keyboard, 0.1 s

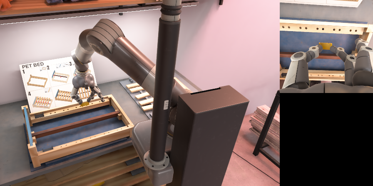R -282 781 1130, -5 99 10, 90 0 44, 23, tips 0 -24 176, 30 98 175, 0 22 178, -30 95 177. Base. Camera 919, 2 54 84, 100 -3 0

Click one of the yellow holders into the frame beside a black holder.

> a23 r1 s4 x15
